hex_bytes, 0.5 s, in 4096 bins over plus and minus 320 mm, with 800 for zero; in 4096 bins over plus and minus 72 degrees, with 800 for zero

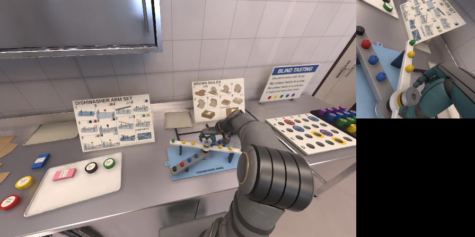R 145 500 452, 2 100 0, -81 1 58, 27, tips 13 12 104, 13 66 105, 5 36 62. Base. Camera 619, 0 61 80, 100 0 0

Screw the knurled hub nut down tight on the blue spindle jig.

7FD7FF8027FE808407C357F980B8018007C8800800800800800800800
